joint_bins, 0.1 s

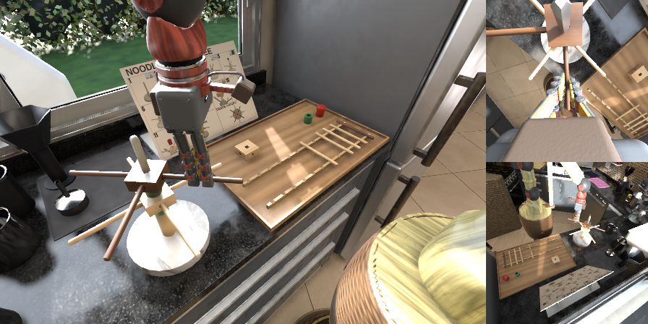R joints -36 -3 25 102 0 56 -12, 417 283 226, 0 0 -100, 75 -66 0, 9. Torso joints 258. Camera 115 404 536, 61 -43 -67, -58 -81 -1

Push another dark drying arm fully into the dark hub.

128 129 128 127 128 128 128 0 128
